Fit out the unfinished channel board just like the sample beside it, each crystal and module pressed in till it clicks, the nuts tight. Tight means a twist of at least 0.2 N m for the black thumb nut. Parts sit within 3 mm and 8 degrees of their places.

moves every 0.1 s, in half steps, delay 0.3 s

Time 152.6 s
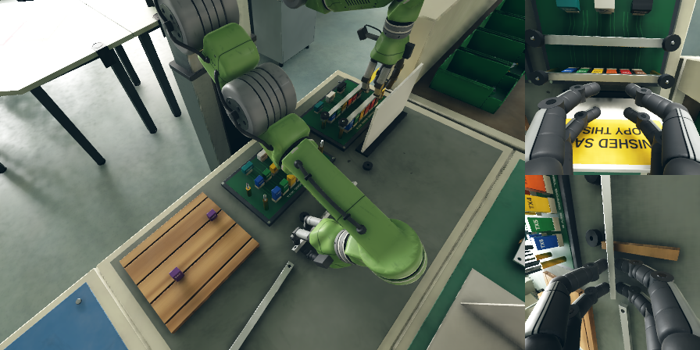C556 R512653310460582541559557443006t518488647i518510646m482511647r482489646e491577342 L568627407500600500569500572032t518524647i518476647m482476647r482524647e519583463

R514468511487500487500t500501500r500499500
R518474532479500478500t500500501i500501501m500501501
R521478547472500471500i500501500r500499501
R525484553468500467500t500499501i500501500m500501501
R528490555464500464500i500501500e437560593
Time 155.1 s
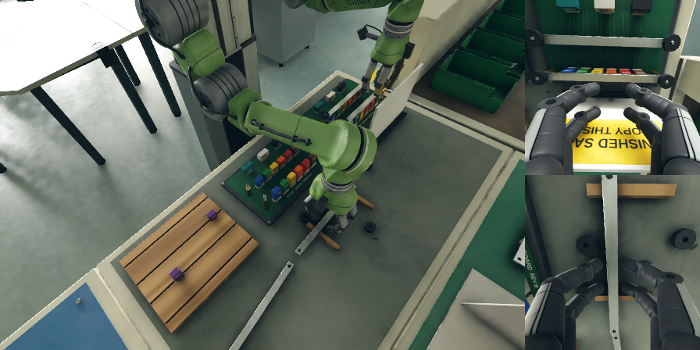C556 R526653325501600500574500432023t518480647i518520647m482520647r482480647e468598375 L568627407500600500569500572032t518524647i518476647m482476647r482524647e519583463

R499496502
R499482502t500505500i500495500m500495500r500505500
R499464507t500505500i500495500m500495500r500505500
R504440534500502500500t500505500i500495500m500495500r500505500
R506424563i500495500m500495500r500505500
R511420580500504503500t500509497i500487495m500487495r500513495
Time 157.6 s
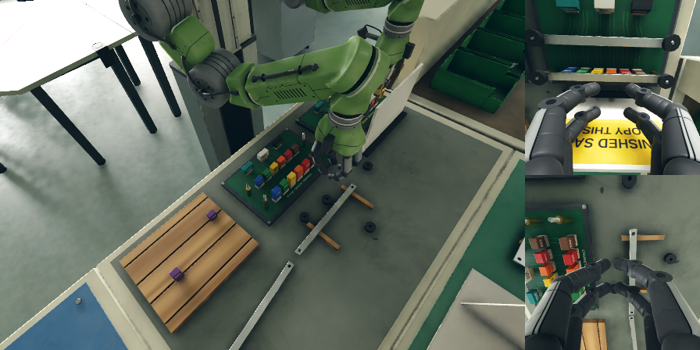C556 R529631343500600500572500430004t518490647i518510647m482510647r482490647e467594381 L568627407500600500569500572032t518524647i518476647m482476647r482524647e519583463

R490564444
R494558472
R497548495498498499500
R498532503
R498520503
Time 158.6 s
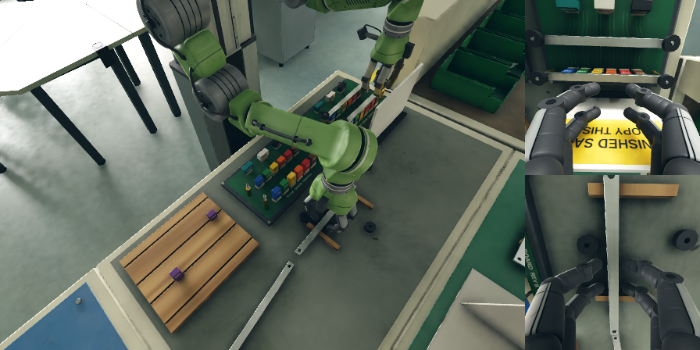C556 R526653325500600500574500433024t518480647i518520647m482520647r482480647e469599375 L568627407500600500569500572032t518524647i518476647m482476647r482524647e519583463

hold
hold
Rt500503500i500497500m500497500r500503500
Rt500505500i500495500m500495500r500505500
Ri500495500m500495500
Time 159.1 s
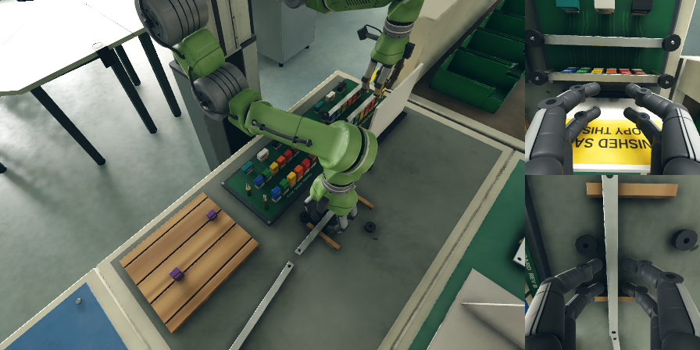C556 R526653325500600500574500433024t518480647i518520647m482520647r482480647e469598375 L568627407500600500569500572032t518524647i518476647m482476647r482524647e519583463

Rt500505500i500495500m500495500r500505500
Rt500505500i500495500m500495500r500505500
Rt500505500i500495500m500495500r500505500
Rt500504499i500494498m500494498r500506498
Rt500513494i500481491m500481491r500519491
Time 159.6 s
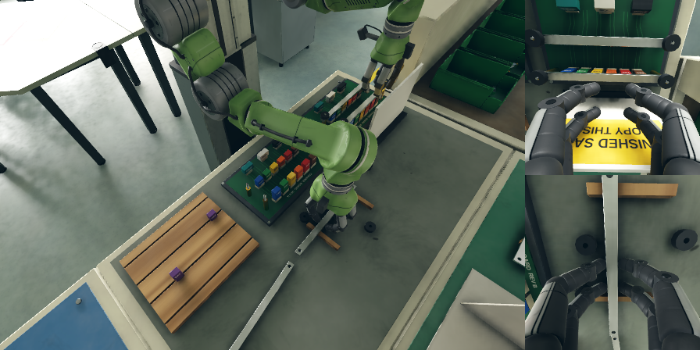C556 R526654325500600500574500433014t518485647i518515647m482515647r482485647e469598375 L568627407500600500569500572032t518524647i518476647m482476647r482524647e519583463

Rt500521488i500469482m500469482r500530482
R499498502t500523486i500466479m500466479r500533479
R499494502t500522487i500467480r500532481
R499482502
R499464507
R503440535500502500500
R506422563500504500500
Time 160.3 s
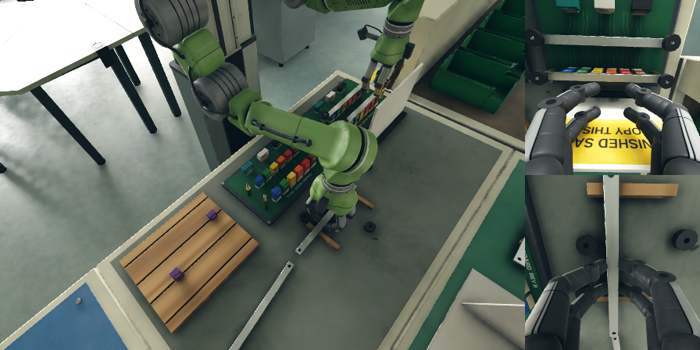C556 R526653325500600500574500433007t518489645i518512646m482512646r482489645e469598375 L568627407500600500569500572032t518524647i518476647m482476647r482524647e519583463

R511418580500504500500
R511428580500504500500
R507448562502504501500
R505468539
R504486518
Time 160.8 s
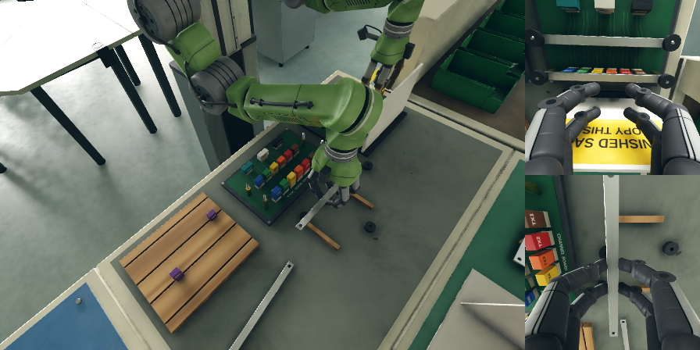C556 R528638335501600499573499432007t518489645i518512646m482512646r482489645e467596379 L568627407500600500569500572032t518524647i518476647m482476647r482524647e519583463

R501496506
hold
hold
hold
B493494500
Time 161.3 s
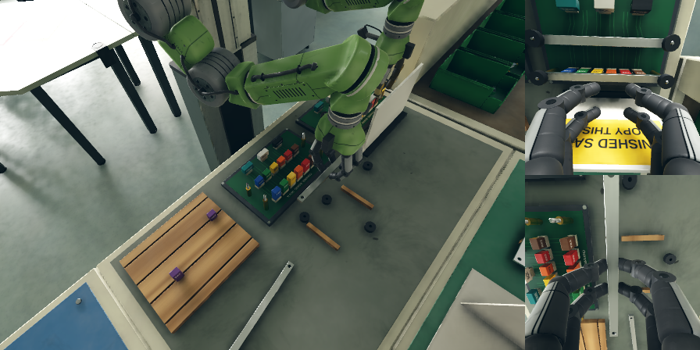C556 R529630344500600500572500430007t518489645i518512646m482512646r482489645e466593381 L569627407500600500569500572032t518524647i518476647m482476647r482524647e519583463

B482485500
B470475501
B462468501
B457463501
B457463501
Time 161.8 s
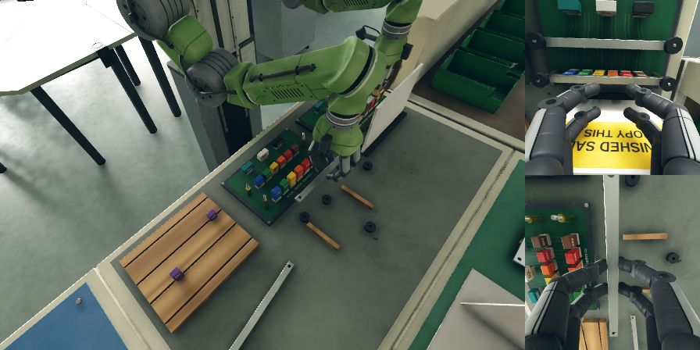C556 R528631344499600500572500430007t518489645i518512646m482512646r482489645e462593381 L567628407499600500569500572032t518524647i518476647m482476647r482524647e515583464

B462468501
B471476500
B483486500
hold
hold
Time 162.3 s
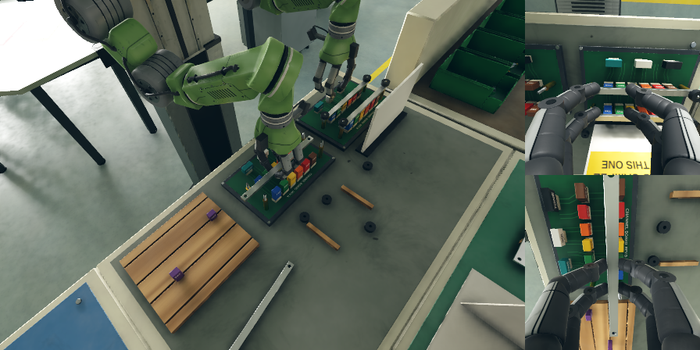C556 R499630346501600500572500431007t518489645i518512646m482512646r482489645e435593383 L538626410501600500569499572032t518524647i518476647m482476647r482524647e488583465

hold
hold
hold
hold
R500500513
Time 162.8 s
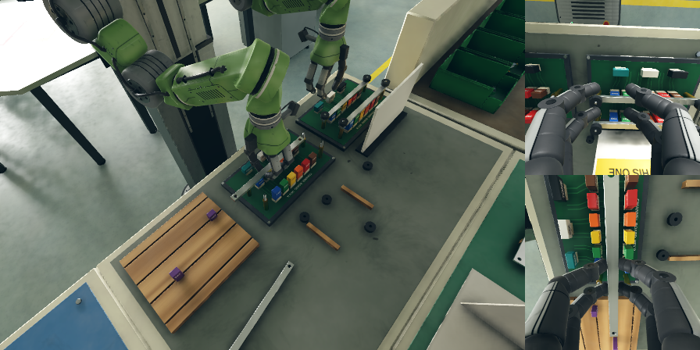C556 R493630347500600500572500431007t518489645i518512646m482512646r482489645e430593383 L532627410500600500569500572032t518524647i518476647m482476647r482524647e482583466

R515506527499500502500e503498502
R521510547
R519514563
R513518564t500521489i500466480r500530483
R507520552498498499500
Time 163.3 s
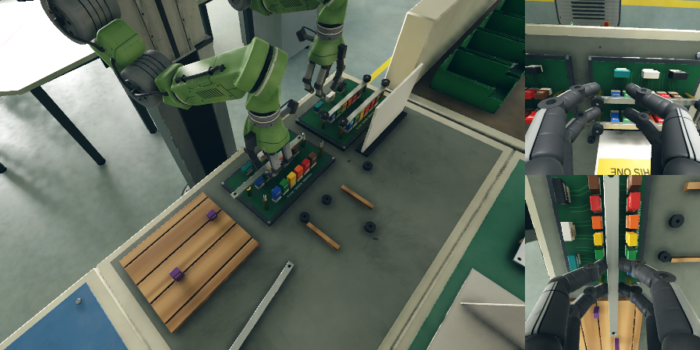C556 R494631349500600500572500431007t518489645i518512646m482512646r482489645e430593384 L531627410500600500569500572032t518524647i518476647m482476647r482524647e482583466

R502518530
R500514510500500500500
R499508502
hold
hold
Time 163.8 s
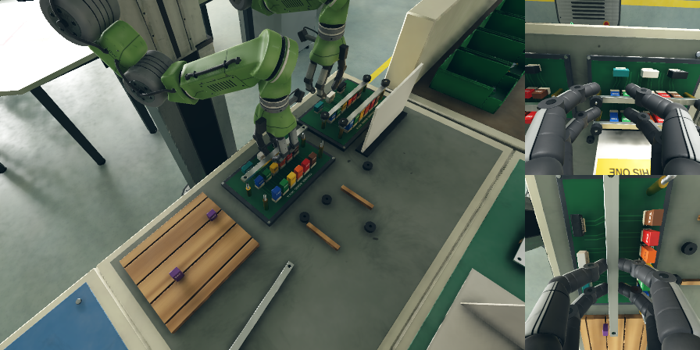C556 R497636362499600498573499431007t518489645i518512646m482512646r482488645e428596387 L532627410500600500569500572032t518524647i518476647m482476647r482524647e482583466

R499498502
hold
hold
R497510500
R500518500
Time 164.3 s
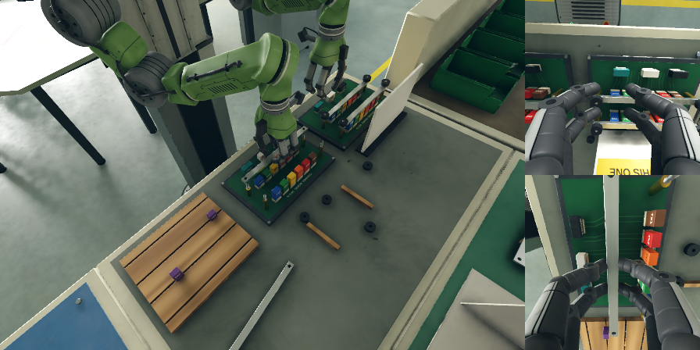C556 R498637362499600499572500431007t518489646i518512646m482512646r482488645e428596387 L532627410500600500569500572032t518524647i518476647m482476647r482524647e482583466

R500518500
R500510500
R497504500
hold
hold
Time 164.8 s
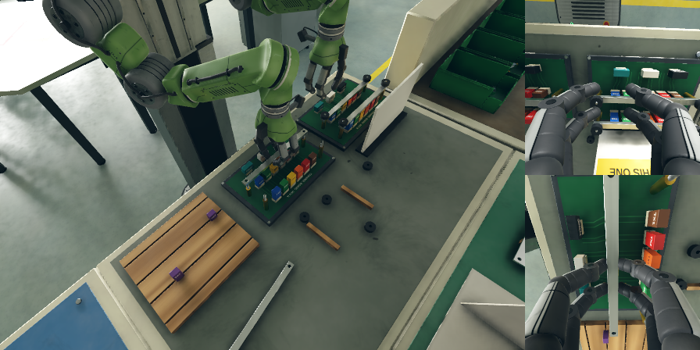C556 R498640362499600499572500431007t518489646i518512646m482512646r482488645e428597387 L532627410500600500569500572032t518524647i518476647m482476647r482524647e482583466

R499500502
hold
R499500502
R499508502
R499518502
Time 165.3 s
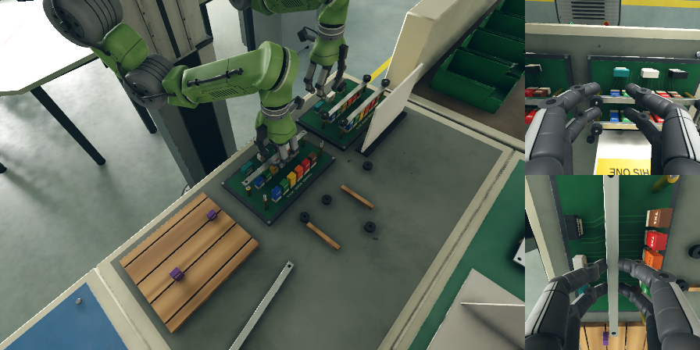C556 R498641362499600499572500431007t518489646i518512646m482512646r482488645e428598387 L532627410500600500569500572032t518524647i518476647m482476647r482524647e482583466

R499520502
R497514500
R497508500
hold
hold
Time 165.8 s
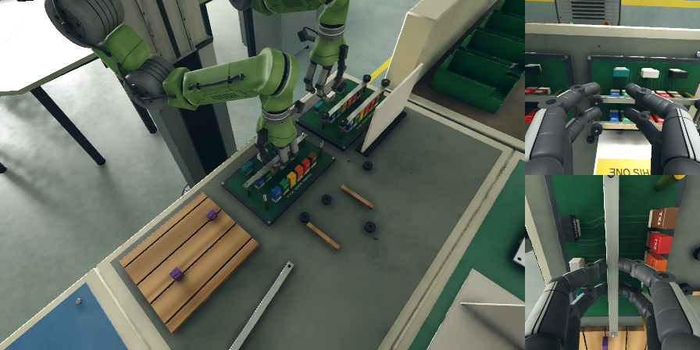C556 R498644362499600499572500431007t518489646i518512646m482512646r482488645e427599387 L532627410500600500569500572032t518524647i518476647m482476647r482524647e482583466

hold
Rt500511495i500481491m500482491r500516493
Rt500499500i500499500m500499500r500501500
Ri500501500m500501500r500499500
Rt500499500i500502500m500502500r500499500
Rt500499500i500502500r500499500
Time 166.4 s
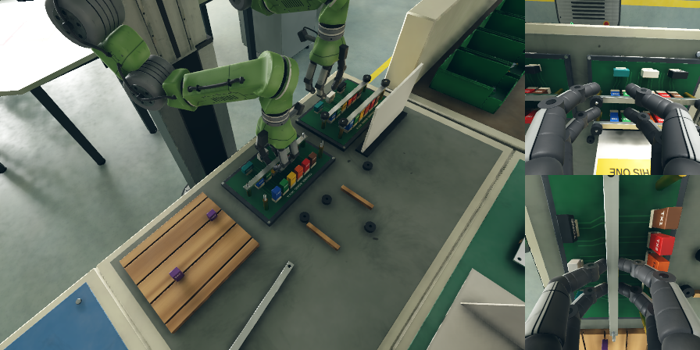C556 R498645362499600499572500431008t518489646i518512646m482512646r482488646e427599387 L532627410500600500569500572032t518524647i518476647m482476647r482524647e482583466

Rt500498500i500502500m500502500r500498500
Rt500494500i500505500m500505500r500495500
Rt500495500m500505500r500495500
hold
hold
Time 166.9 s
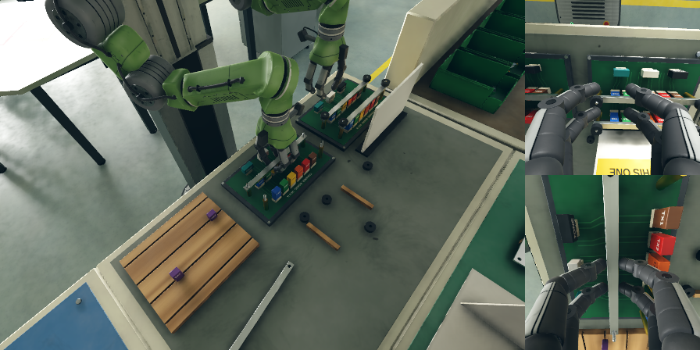C556 R498645362499600499572500431015t518485646i518516646m482516647r482485646e427599387 L532627410500600500569500572032t518524647i518476647m482476647r482524647e482583466

R499488502r500499500
R499472502r500499500
R499450502
R497428500
R497424500t500499500
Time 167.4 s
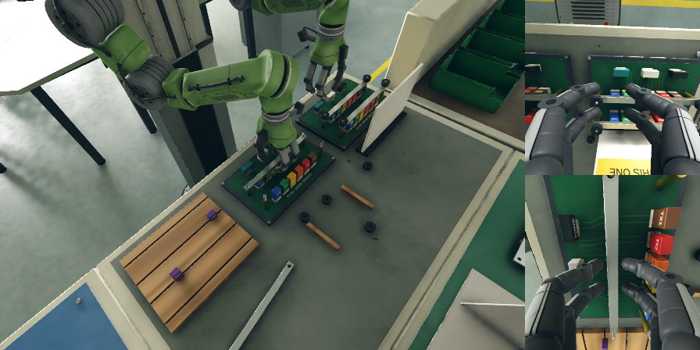C556 R498644362499600499572500431023t518481646i518520646m482520647r482481646e427599387 L532627410500600500569500572032t518524647i518476647m482476647r482524647e482583466

R499440502
R499466502
R499486502
Re496486502 Le500502500
hold
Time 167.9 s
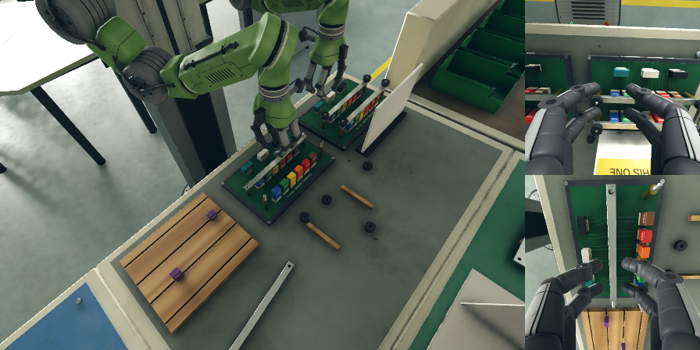C556 R498628362499600499572499431024t518480646i518520646m482520647r482480646e430593387 L532627410500600500569500572032t518524647i518476647m482476647r482524647e482583466

hold
hold
hold
hold
R500498500
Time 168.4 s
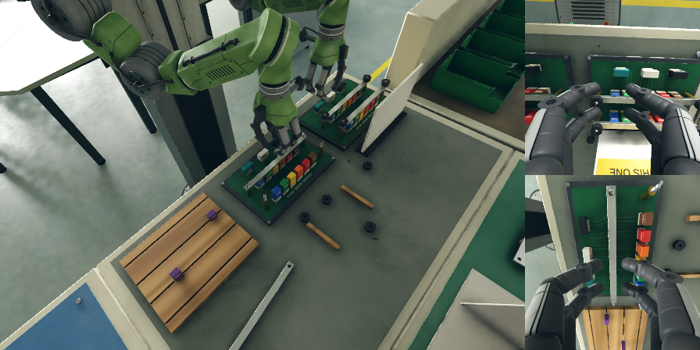C556 R498627362499600499572500431024t518480646i518520646m482520647r482480646e430590387 L532627410500600500569500572032t518524647i518476647m482476647r482524647e482583466

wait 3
Rt500497502i500503501m500503501r500497501
Rt500485505i500516504m500515504r500484504
Rt500465505i500535504m500535504r500465504
Rt500456500i500546500m500546500r500454500
Rt500461495i500540496m500540496r500460496
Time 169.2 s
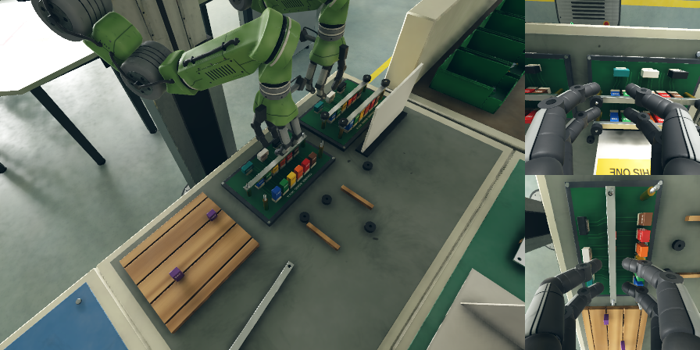C556 R498627362499600499572500431027t518478647i518521647m482521647r482479647e430590387 L532627410500600500569500572032t518524647i518476647m482476647r482524647e482583466

Rm500525495
hold
hold
hold
hold
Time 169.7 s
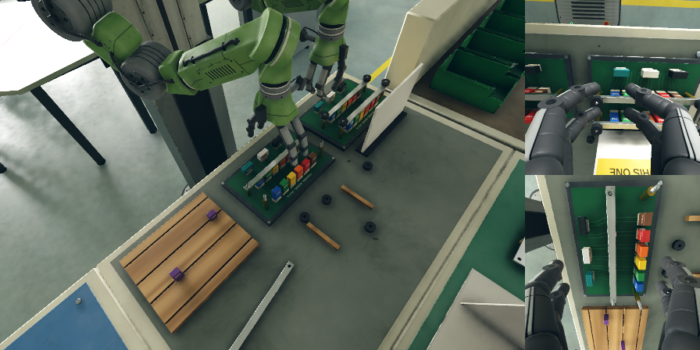C556 R498627362499600499572500431126t518427647i518572647m482572647r482428647e430590387 L532627410500600500569500572032t518524647i518476647m482476647r482524647e482583466

R497500498t500501501i500499500m500499500r500501500
R492504484t500511501i500494500m500494500r500507500
R489508463500498500500t500513500i500488500m500488500r500512500
R483516431500496500500i500488500m500489500r500512500
R477524403500494500500t500507500i500489500m500489500r500511500
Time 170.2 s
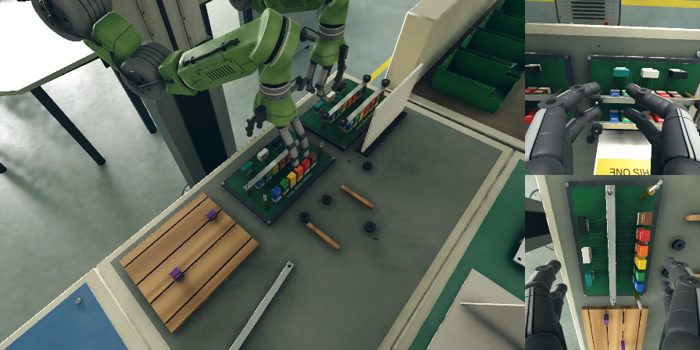C556 R498627362499600499572500431126t518426647i518573647m482573647r482427647e430590386 L532627410500600500569500572032t518524647i518476647m482476647r482524647e482583466

R474528388501494498500t500506500i500489500m500489500r500511500
R472528381500494497500i500488500m500489500r500512500
R471528378498496499500t500505500i500489500m500489500r500511500
R473528379497496500500t500506500i500489497m500489499r500512497
R472528381497494500500t500508500i500488492m500489494r500512492
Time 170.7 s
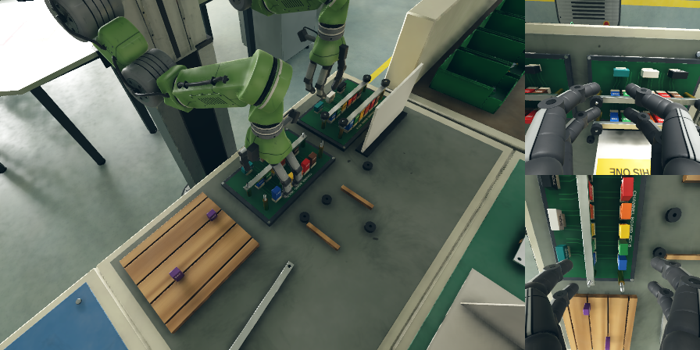C556 R493633339499600500575501434096t518443647i518555647m482556647r482445647e432592382 L532627410500600500569500572032t518524647i518476647m482476647r482524647e482583466

R472528381498494499500t500509500i500488488m500488490r500512487
R471528378498494499500t500509498i500488487m500487485r500511487
R472528381498494499500t500509494i500489491m500489489r500510491
R476526392498494499500t500509491i500490495m500490493r500510496
R478520409t500509487i500491498m500490497r500510498
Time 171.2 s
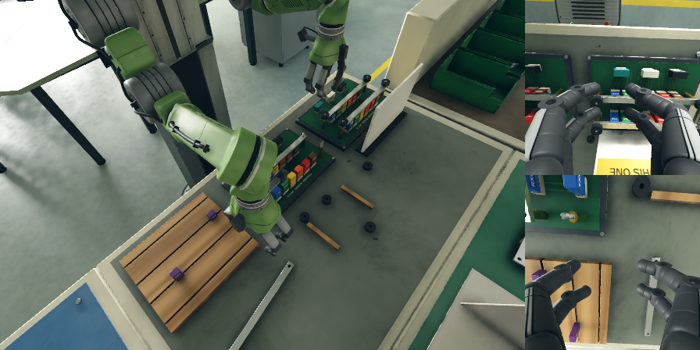C556 R486641308499600501578501438067t518453647i518536638m482537640r482465637e437591368 L532627410500600500569500572032t518524647i518476647m482476647r482524647e482583466

R485512435496498499500t500511489m500494499r500506499
R490506461496498499500t500509493i500495500m500495500r500505500
R495502483t500508497m500496500r500503500
Rt500506499i500498500
Rt500505500
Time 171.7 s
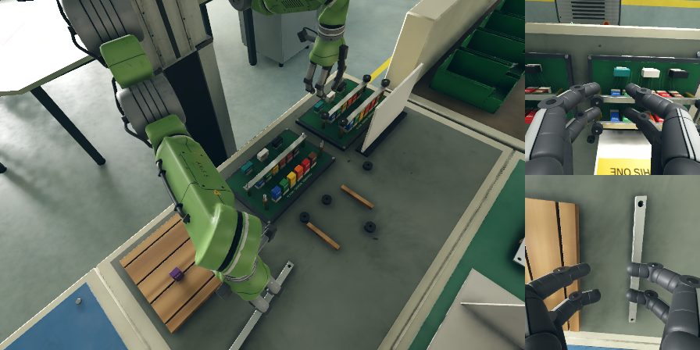C556 R481647284500600501580501440038t518469632i518523631m482523630r482477630e441585351 L532627410500600500569500572032t518524647i518476647m482476647r482524647e482583466

Rt500503500
Rt500506498i500493497m500494497r500507497
Rt500502500i500499500m500500501r500501500
R500498503t500503499i500495498m500495498r500505498
Rt500500501i500503501m500503501r500497501
